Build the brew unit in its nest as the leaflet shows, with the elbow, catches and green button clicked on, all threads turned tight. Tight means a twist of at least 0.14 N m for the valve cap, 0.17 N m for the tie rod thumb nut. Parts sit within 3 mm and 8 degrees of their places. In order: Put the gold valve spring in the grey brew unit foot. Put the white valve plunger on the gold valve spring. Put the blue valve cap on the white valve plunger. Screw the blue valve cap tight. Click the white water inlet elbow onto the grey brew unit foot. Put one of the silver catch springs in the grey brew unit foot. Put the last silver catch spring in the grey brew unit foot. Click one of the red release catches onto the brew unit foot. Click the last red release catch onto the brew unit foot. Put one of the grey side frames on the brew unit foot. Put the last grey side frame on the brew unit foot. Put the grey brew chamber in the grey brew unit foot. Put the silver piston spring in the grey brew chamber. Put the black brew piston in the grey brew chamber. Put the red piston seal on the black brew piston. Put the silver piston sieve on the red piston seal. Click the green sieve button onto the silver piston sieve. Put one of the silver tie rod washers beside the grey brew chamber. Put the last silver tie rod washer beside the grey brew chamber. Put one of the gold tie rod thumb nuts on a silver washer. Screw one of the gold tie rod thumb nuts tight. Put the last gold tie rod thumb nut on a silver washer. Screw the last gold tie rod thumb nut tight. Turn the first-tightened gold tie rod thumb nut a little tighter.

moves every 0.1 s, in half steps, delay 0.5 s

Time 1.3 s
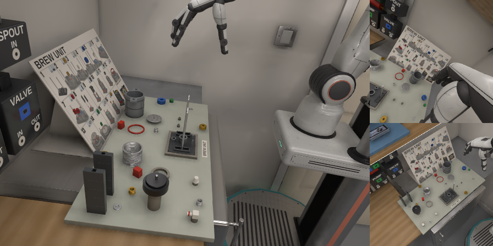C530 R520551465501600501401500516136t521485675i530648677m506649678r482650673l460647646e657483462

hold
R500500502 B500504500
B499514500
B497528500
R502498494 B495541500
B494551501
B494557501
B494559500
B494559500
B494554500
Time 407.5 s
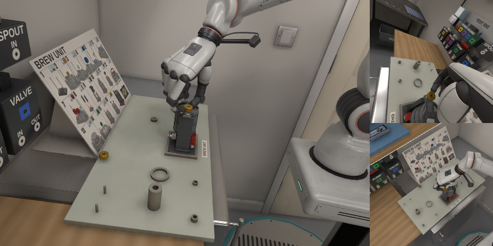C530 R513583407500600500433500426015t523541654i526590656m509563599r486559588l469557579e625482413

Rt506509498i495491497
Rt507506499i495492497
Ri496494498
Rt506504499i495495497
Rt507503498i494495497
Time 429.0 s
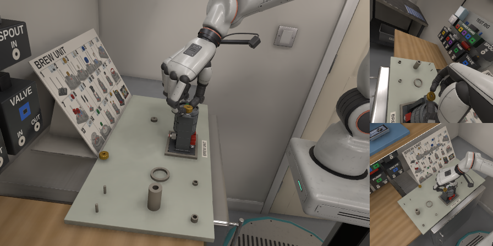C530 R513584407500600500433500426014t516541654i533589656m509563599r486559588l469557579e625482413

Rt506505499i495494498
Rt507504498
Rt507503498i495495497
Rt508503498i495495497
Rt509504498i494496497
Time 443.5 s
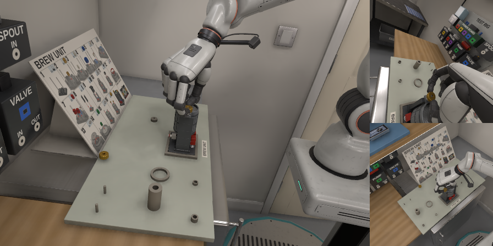C530 R513584407500600500433501426003t515548654i535582656m509563599r486559588l469557579e625482413

Rt502497500i499503500
Rt501494500i499506500
Rt498495500i501505500
Rt494498500i506502500
Rt488502500i511498500
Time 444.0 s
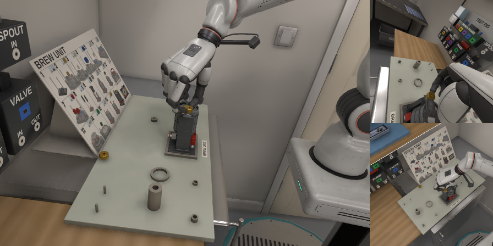C530 R512584407500600500433500426007t523545654i526584656m509563599r486559588l469557579e624482413

Rt486505500i513495500
Rt490506499i509494499
Rt497507499i502493499
Rt504509499i497492498
Rt506510498i494491497
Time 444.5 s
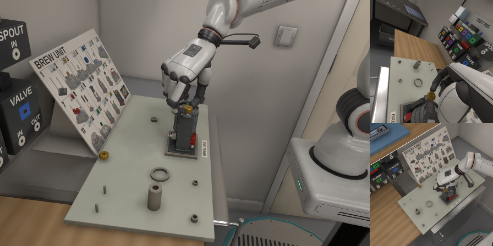C530 R513584407500600500433500426014t518541654i532589656m509563599r486559588l469557579e625482413

Rt507506499i496494498
Rt506503499i496495498
Rt507503499
Rt507503498i495496497
Rt508503498i494496497
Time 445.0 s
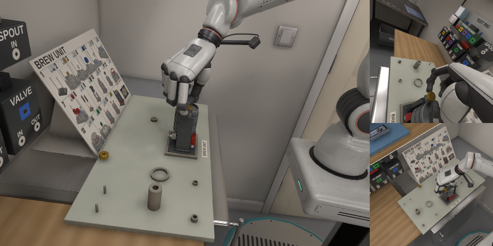C530 R513584407500600500433500426000t511551654i538580655m509563599r486559588l469557579e625482413

Rt509503498i493496497
Rt509504498i494495497
Rt508505497i495495497
Rt507506497
Rt503498500i498502500
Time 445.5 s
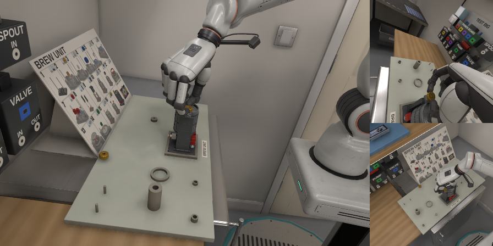C530 R513584407500600500433500426004t515548654i534583656m509563599r486559588l469557579e624482413

Rt502495500i500505500
Rt500495500
R502500500t496497500i504503500
Rt490501500i509499500
Rt486504500i513496500
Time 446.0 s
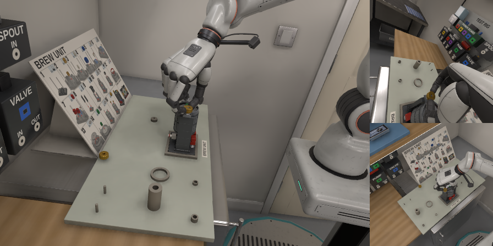C530 R512584407500600500433500426008t523545654i525585656m509563599r486559588l469557579e624482413

Rt488506500i512494500
Rt494507499i505494499
Rt501508499i498493498
Rt506509498i495491497
Rt507506499i495493498
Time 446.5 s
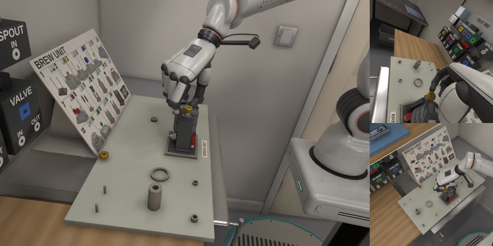C530 R513584407500600500433500426013t514542654i535588656m509563599r486559588l469557579e624482413

Rt506504499
Rt506503499i496495498
Rt507503498i495496497
Rt508503498i494496497
Rt509503498i494496497
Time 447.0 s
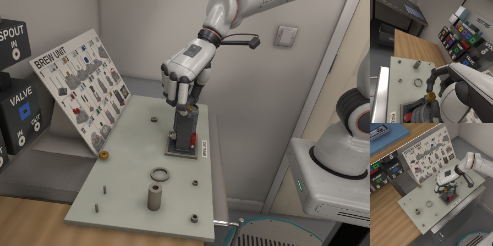C530 R513584407500600500433500426000t511551654i538580656m509563599r486559588l469557579e624482413

Rt509504498i494495497
Rt509505498i495495497
Rt508506497
Rt504499500i498501500
Rt502497500i499503500
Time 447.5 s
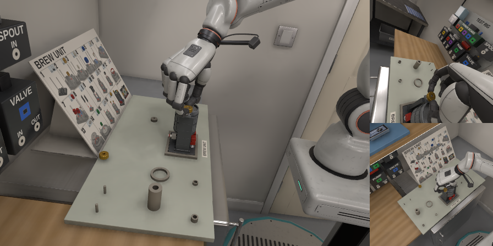C530 R513584407500600500433500426005t516547654i532583656m509563599r486559588l469557579e624482413

Rt501495500i499505500
Rt499496499i502504499
Rt493499500i507501500
Rt487503500i512497500
Rt486506500i513494500
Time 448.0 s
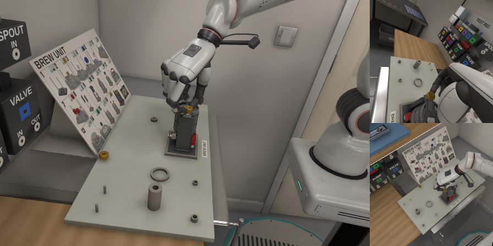C530 R512584407500600500433500426010t523544655i526586657m509563599r486559588l469557579e624482413

Rt491506500i508494500
Rt499507499i501493498
Rt505509499i496492498
Rt506509498i494492497
Rt506505499
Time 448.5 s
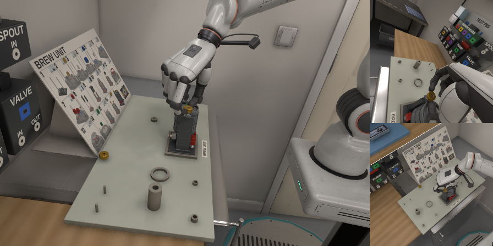C530 R513584407500600500433500426011t512543654i538586656m509563599r486559588l469557579e624482413

Rt506504499i496495498
Rt507503498i496495497
Rt508503498i495496497
Rt509503498i494496497
Rt510504498i494496497
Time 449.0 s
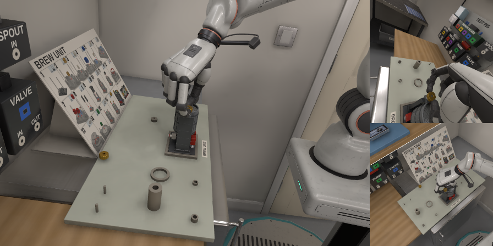C530 R513584407500600500433500426000t511551654i537581656m509563599r486559588l469557579e625482413

Rt510505497i495495497
Rt509506497i496494497
hold
Rt502498500i498502500
Rt501495500i499505500
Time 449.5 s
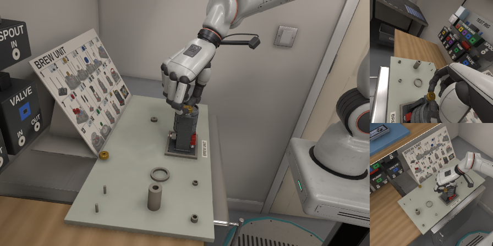C530 R512584407500600500433500426006t517546655i531584656m509563599r486559588l469557579e624482413

Rt499495500i500505500
Rt495497500i505503500
Rt489501500i510499500
Rt486505500i513495500
Rt489507499i510494499
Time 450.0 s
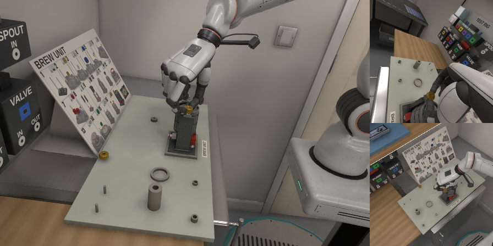C530 R512584407500600500433500426011t524543654i526587656m509563599r486559588l469557579e624482413

Rt496507499i504493499
Rt503508499i498492498
Rt506509499i495491498
Rt506506499i495493498
Rt506505499i495495498
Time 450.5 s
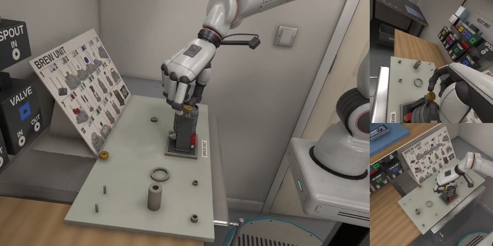C530 R513584407500600500433500426009t510544654i539585656m509563599r486559588l469557579e624482413

Rt507504498i495495497
Rt508503498i495496497
Rt509503498i495496497
Rt509504497i494495496
Rt509505497i494495496
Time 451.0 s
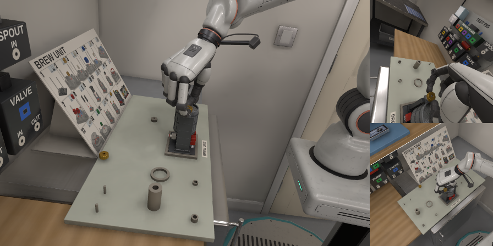C530 R513584407500600500433500426001t511550654i537581656m509563599r486559588l469557579e625482413

Rt509506497i495494497
Rt508506497i497494497
Rt503499500i498501500
Rt501496500i499504500
Rt500495500i500505500
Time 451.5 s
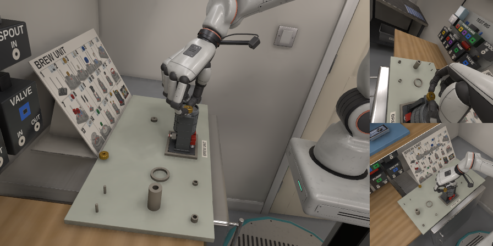C530 R512584407500600500433500426007t519546654i529584656m509563599r486559588l469557579e624482413

Rt497496500i503503500
Rt491499500i508500500
Rt487504500i513496500
Rt487506500i512494500
Rt493507499i506494499
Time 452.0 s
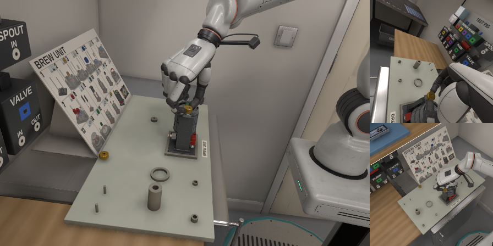C530 R513584407500600500433500426013t524542654i525588656m509563599r486559588l469557579e624482413

Rt500508499i500493498
Rt505509499i495492498
Rt506508499i495492498
Rt506504499
Rt507504498i496495497
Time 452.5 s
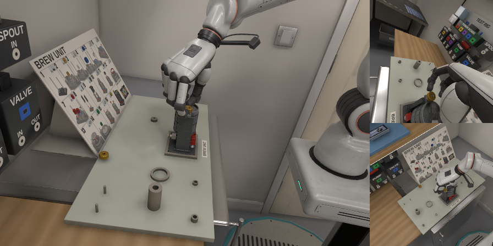C530 R513584407500600500433500426007t509546654i540584656m509563599r486559588l469557579e624482413

Rt508503498i495495497
Rt508503498i494496497
Rt509504498i494495497
Rt509504497i494495496
Rt509505497i495495496
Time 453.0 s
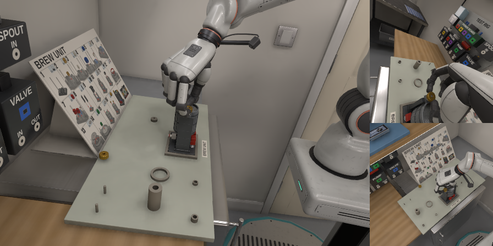C530 R512584407500600500433500426001t512550654i538581656m509563599r486559588l469557579e624482413

Rt507506497i496494497
hold
Rt501497500i498503500
Rt500494500i499506500
Rt499495500i501505500
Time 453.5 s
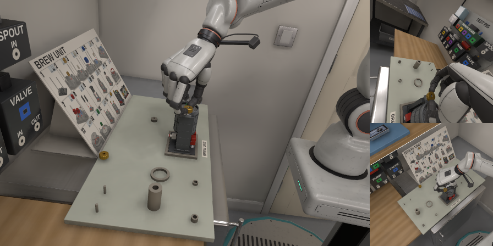C530 R512584407500600500433501426007t521546654i529584656m509563599r486559588l469557579e624482413

Rt494498500i506502500
Rt488502500i511498500
Rt486505500i513495500
Rt490506500i509494500
Rt498507499i503493499
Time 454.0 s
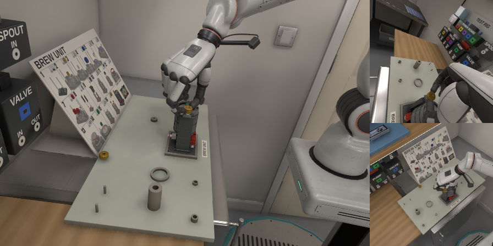C530 R513584407500600500433500426015t524541654i525589656m509563599r486559588l469557579e624482413

Rt504509499i497492498
Rt506510498i495491497
Rt506506499
Rt506504499i496495498
Rt507503498i495496497
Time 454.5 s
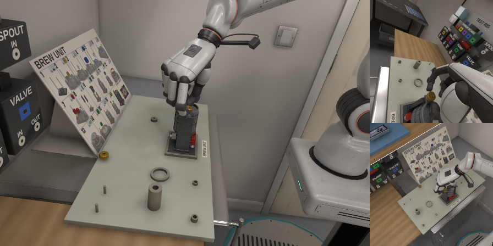C530 R513584407500600500433500426006t509547654i540583656m509563599r486559588l469557579e624482413

Rt507503498i494496497
Rt508503498i494496497
Rt509504498i494496497
Rt509504498i495495497
Rt508505497i495495497
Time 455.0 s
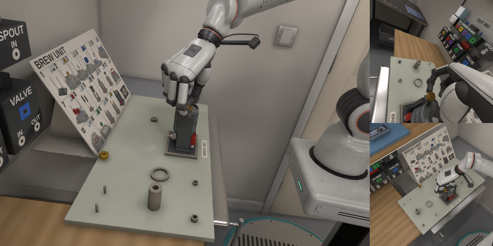C530 R513584407500600500433500426002t513550654i537581656m509563599r486559588l469557579e624482413

Rt507506497
Rt503498500i498502500
Rt501495500i500505500
Ri500505500
R502500500t496497500i504503500
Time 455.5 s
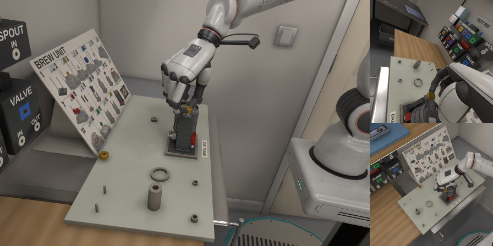C530 R512584407500600500433500426007t522546654i528584656m509563599r486559588l469557579e624482413

Rt490500500i509499500
Rt486504500i513496500
Rt487506500i511494500
Rt494507499i505494499
Rt501508499i498492498
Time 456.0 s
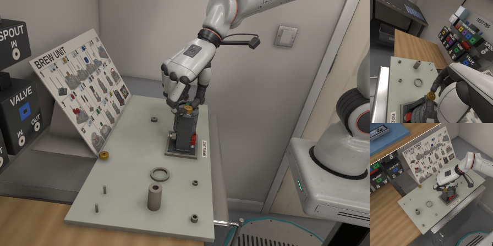C530 R513584407500600500433500426015t524541654i527590656m509563599r486559588l469557579e624482413

Rt506509498i495491497
Rt507506499i495493498
hold
Rt506503499i496496498
Rt507503498i495496497
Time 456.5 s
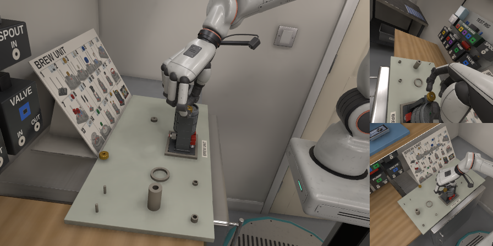C530 R513584407500600500433500426003t509549654i540582655m509563599r486559588l469557579e624482413

Rt508503498i494496497
Rt509503498i494496497
Rt509504498i495495497
Rt509505497i496495497
Rt508506497i497494497
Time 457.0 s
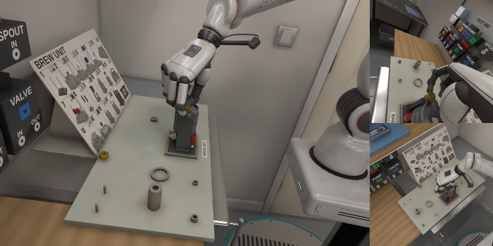C530 R513584407500600500433500426002t513549654i536582656m509563599r486559588l469557579e624482413

Rt504499500i497501500
Rt502497500i498504500
Rt501495500i499505500
Rt498496500i502504500
Rt492499500i507501500
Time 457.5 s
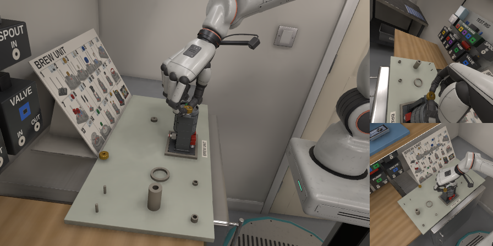C530 R512584407500600500433500426008t522545654i527584656m509563599r486559588l469557579e624482413

Rt487503500i512497500
Rt487506500i513494500
Rt492506499i508494499
Rt499507499i501493498
Rt504509499i496492498
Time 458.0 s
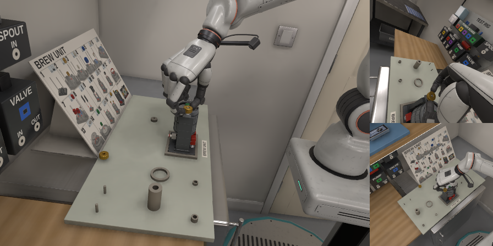C530 R513584407500600500433500426015t521540654i528590656m509563599r486559588l469557579e624482413

Rt506509499i495491498
Rt506505499i496494498
Rt506503499i496495498
Rt507503498i495496497
Rt508503498i494497497
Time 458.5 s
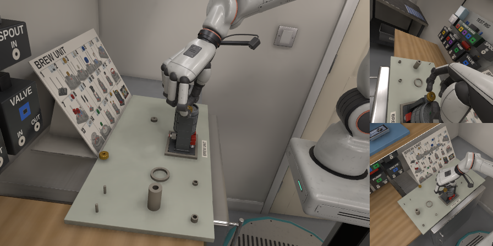C530 R513584407500600500433500426001t510550653i539581655m509563599r486559588l469557579e624482413

Rt509503498i494497497
Rt509504498i494496497
Rt510505497i495495497
Ri496495497
Rt507506497
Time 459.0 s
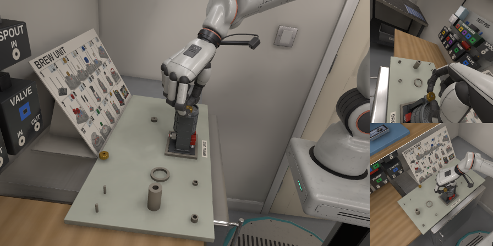C530 R513584407500600500433500426003t514549654i535582656m509563599r486559588l469557579e624482413

Rt503498500i498502500
Rt502495500i499505500
Rt501495500i500505500
Rt496497500i505503500
Rt489501500i510499500
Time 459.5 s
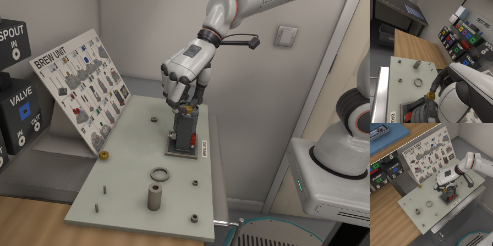C530 R512584407500600500433500426008t522545654i526585656m509563599r486559588l469557579e624482413

Rt486505500i513495500
Rt489507500i510494500
Rt496507499i504493499
Rt502508499i497492498
Rt506509498i495491497
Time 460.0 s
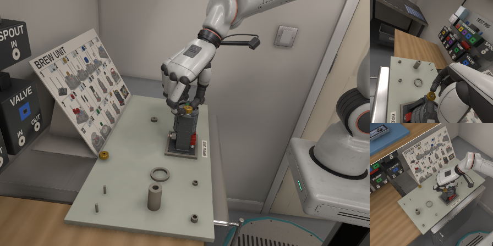C530 R513584407500600500433500426015t519540654i531589656m509563599r486559588l469557579e624482413

Rt506506499i495494498
Rt506504499
Rt506503499i495496498
Rt507503498i495496497
Rt509503498i495496497
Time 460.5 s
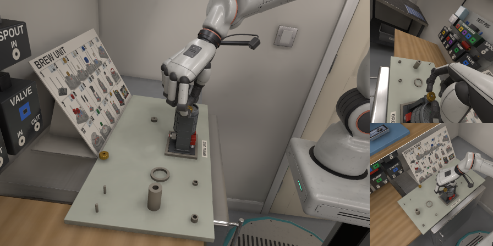C530 R513584407500600500433500426000t511551653i538580655m509563599r486559588l469557579e624482413

Rt510503498i495496497
Rt510504498i494496497
Rt510505498i495495497
Ri497495497
Rt505498500i498501500
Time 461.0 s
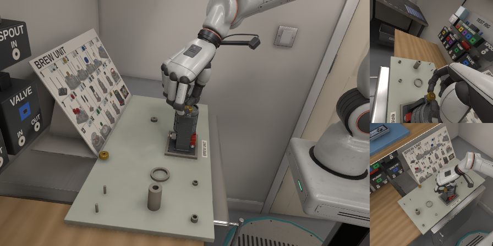C530 R513584407500600500433500426003t514549654i533582656m509563599r486559588l469557579e624482413

Rt503495500i499504500
Rt502494500i499505500
Rt498496500i503504500
Rt491500500i508500500
Rt487504500i513496500
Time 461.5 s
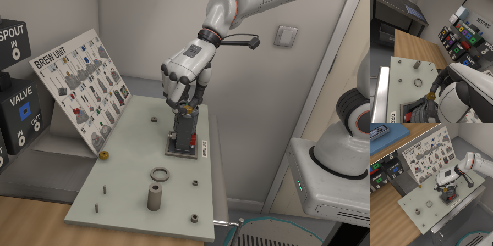C530 R513584407500600500433500426008t522545654i526585656m509563599r486559588l469557579e624482413

Rt487506500i512494500
Rt493507499i506494499
Rt500508499i500493499
Rt505509499i496492498
Rt506508498i495492497
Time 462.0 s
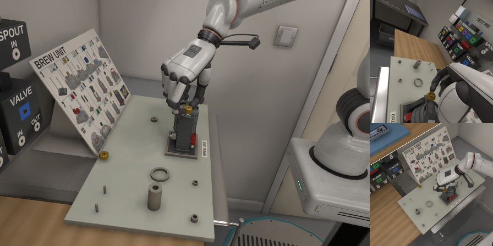C530 R513584407500600500433500426013t515541654i534588656m509563599r486559588l469557579e624482413

Rt506504499i495494498
Ri495495497
Rt508503498i495495497
Rt509503498i495496497
Rt510503498i494496497
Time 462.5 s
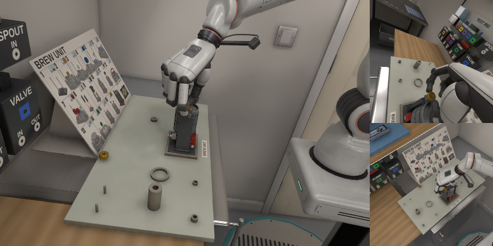C530 R513584407500600500433500426000t511551654i539580656m509563599r486559588l469557579e624482413

R502500502t511503498i494496497
Rt509504498i494496497
Rt509505498
Rt507505498
Rt503501499i499499499
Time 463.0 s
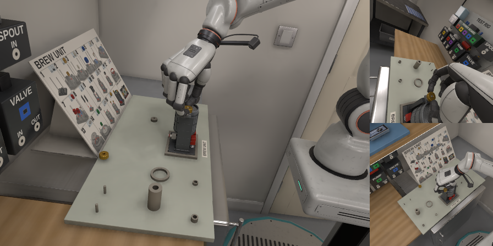C530 R512584407500600500433501426004t516548654i533582656m509563599r486559588l469557579e624482413

Rt501494501i499505501
Rt500491502i499509502
hold
hold
hold
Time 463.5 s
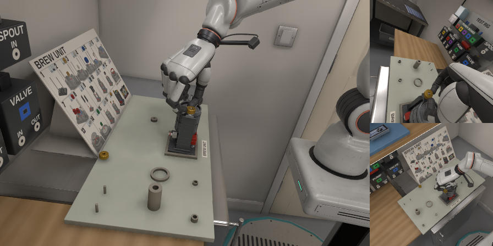C530 R512584407500600500433501426002t524549653i526581654m509563599r486559588l469557579e624482413

hold
hold
Rt500501500i499501500m500499503r500499503l500500502
Ri499502500m500499506r500500503l500500504
Rm500499506l500500502
Rt500497500i499504500m500500503r500500503l500500502
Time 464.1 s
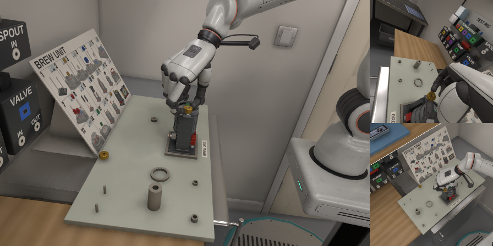C530 R513585407500600500433500426016t524540655i525590656m509564599r486559588l469557579e624482413

Rt500497500m500500502l501499502
R502496500
Rr500499501
R502486502500506500500l500500501
R502466502500514500500
R498454500500526502500
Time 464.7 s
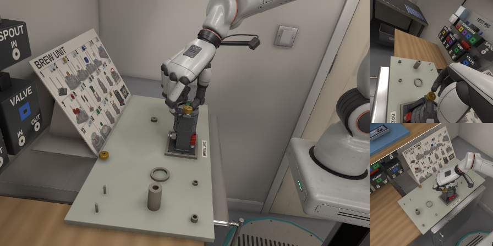C530 R513585407500600500433500426019t524539655i524595656m509562605r486558592l469556583e624482413

R494456498500540500500
R492460496502550500500
R486470495502550500500
R476490493500544502500
R468510492500540502500
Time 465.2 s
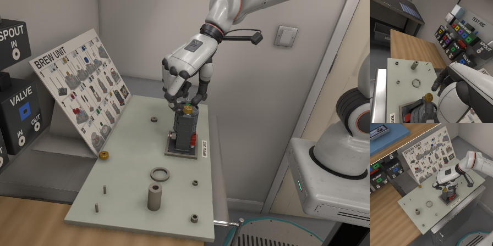C530 R512578407500600500425500434020t524537655i524595656m509562606r486557594l469556584e629481411

R468518492502540502500
R467518490502538502500
R465520490502538502500
R463526490502538502500
R461530490500536502500
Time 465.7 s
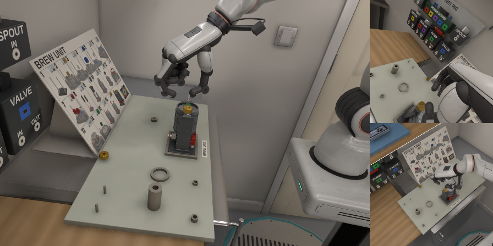C530 R507574406501600500404501473020t524538655i524595656m509562606r486557594l469556584e635481410

R461532490500536500500
R461530490502536500500
R457532488502540502500
R451538486502548502500
R445542487502552502500
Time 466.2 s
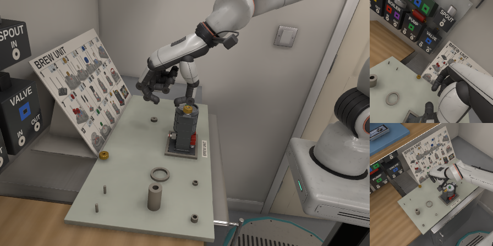C530 R497580403501600500400501509020t524538655i524595656m509562606r486557594l469556584e627482409

R443544487504552500500
R441546485504556500500
R439550483502560500500
R439550483502558500500
R441550485502554500500
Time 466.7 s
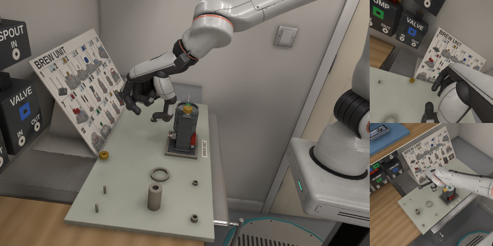C530 R483590400501600500413501549020t524538655i524595656m509562606r486557594l469556584e609486404

R445550485502552502500
R459544490502540502500
R478536495500524500500
R492520498500510500500
hold
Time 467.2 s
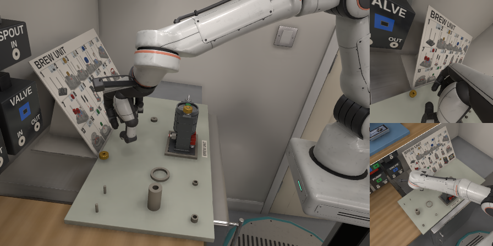C530 R466602395501600501451500587020t524538655i524595656m509562606r486557594l469556584e581503394

hold
R502498502
hold
hold
hold
